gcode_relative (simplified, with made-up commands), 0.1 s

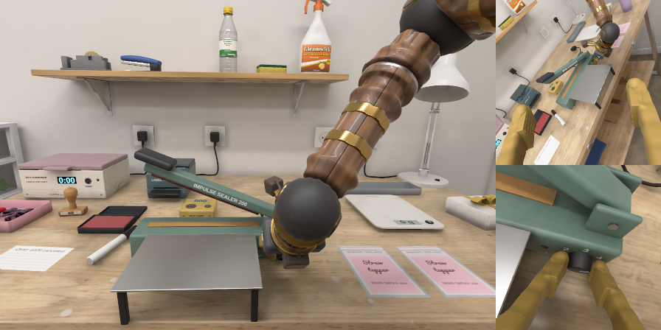R 401 -416 917, 50 -50 -71, -69 -73 3, 24. L 424 66 1219, 2 -94 -34, -94 10 -32, 100. Head -46 13. Camera 156 -66 1184, 67 -70 -24, -72 -70 1

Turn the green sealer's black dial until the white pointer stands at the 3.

T1 G91 G1 X0.1 Y0.1 Z0.0 A-0.9 B0.7 C0.0 S15.6
